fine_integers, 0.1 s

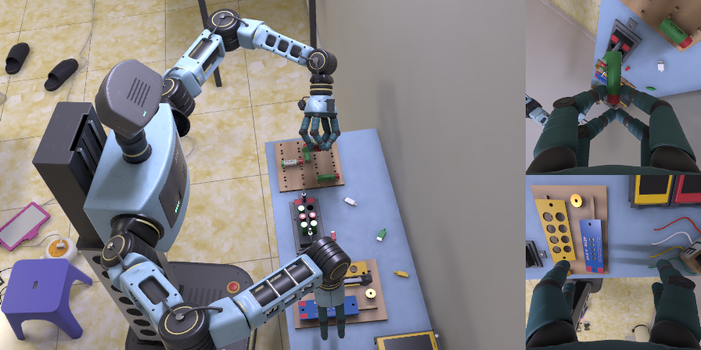R 502 -247 155, 0 0 -100, 19 -98 0, 112, tips 19 -66 131, 19 66 131, -19 66 131, -19 -66 131. L 459 192 188, 1 -77 -63, 75 43 -51, 12, tips 19 14 130, 19 -14 130, -19 -2 128, -19 9 129. Base. Camera 531 -813 1411, -14 59 -80, 99 11 -9
50246,-24657,15465,-31265,-2952,-5,11170,1858,-6589,13114,1857,6574,13120,-1857,6574,13120,-1857,-6574,13119,45895,19191,18805,10391,23350,-11032,1168,1895,1408,13021,1857,-1380,13042,-1857,-154,12822,-1857,862,12859,0,0,0

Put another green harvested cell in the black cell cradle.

50236,-24665,15446,-31256,-2952,-8,11170,1858,-6583,13116,1857,6567,13123,-1857,6567,13123,-1857,-6567,13123,43993,14928,19941,12958,19327,-13169,0,1889,-345,12204,1857,1402,11555,-1857,1885,11437,-1857,-1373,11595,-7,9,-2
